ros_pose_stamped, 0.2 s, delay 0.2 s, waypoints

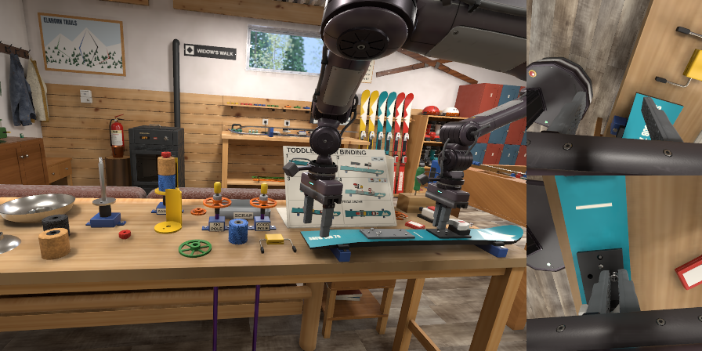R 400 -137 74, 0 0 -100, 94 -34 -1, 9. L 449 326 124, 0 0 -100, 99 -13 0, 68. Base. Camera -4 725 385, 85 -46 -24, -46 -88 6
right_pose: {position: {x: 0.4005, y: -0.1369, z: 0.0736}, orientation: {x: -0.818, y: -0.576, z: 0.001, w: 0.002}}
right_gripper: {position: 0.0092}
left_pose: {position: {x: 0.4490, y: 0.3259, z: 0.1241}, orientation: {x: 0.751, y: 0.660, z: -0.001, w: 0.000}}
left_gripper: {position: 0.0678}
base: {forward: 0.0000, left: 0.0000, turn_left: 0.000}

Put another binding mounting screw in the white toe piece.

right_pose: {position: {x: 0.4006, y: -0.1371, z: 0.0715}, orientation: {x: -0.819, y: -0.574, z: 0.002, w: 0.004}}
right_gripper: {position: 0.0003}
left_pose: {position: {x: 0.4489, y: 0.3254, z: 0.1244}, orientation: {x: 0.753, y: 0.658, z: 0.002, w: -0.001}}
base: {forward: -0.0002, left: -0.0006, turn_left: 0.000}
